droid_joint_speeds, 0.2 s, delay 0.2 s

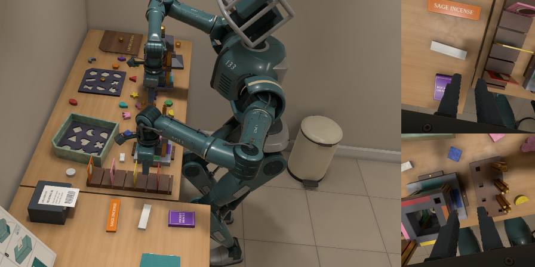R joints 106 19 -97 106 -76 84 95, 383 -14 199, 0 0 -100, -17 -98 0, 26. L joints 110 70 -105 107 98 -92 26, 423 348 197, 0 -1 -100, -18 -98 1, 21. Torso joints 337. Base. Camera 509 1291 1223, -19 -72 -67, -98 15 12

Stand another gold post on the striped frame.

[-0.13, 0.39, -0.15, 0.09, -0.21, -0.09, -0.29, 0.76, 0.00, 0.00, 0.00, 0.00, 0.00, 0.00, 0.00, 0.81, 0.000, 0.000, 0.000, 0.00]
